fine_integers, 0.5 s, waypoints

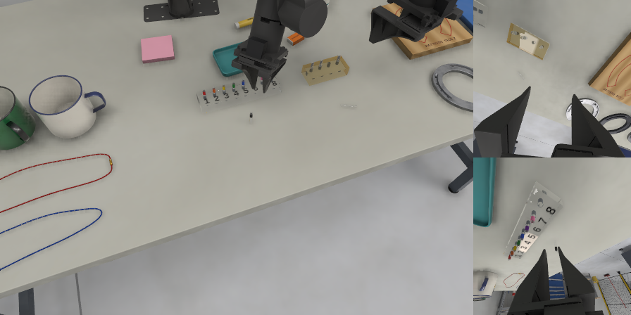R 414 -154 65, 35 -26 -90, 57 82 -1, 22. L 366 108 129, 6 -1 -100, -44 90 -3, 75. Camera 895 -267 607, -51 6 -86, 15 99 -1
41359,-15363,6520,8085,25873,-2004,2205,36585,10813,12867,-7024,30012,-299,7500

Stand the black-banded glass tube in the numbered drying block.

44538,-17046,5694,13996,22265,-4285,2205,36584,10805,12846,-7024,30014,-293,7500
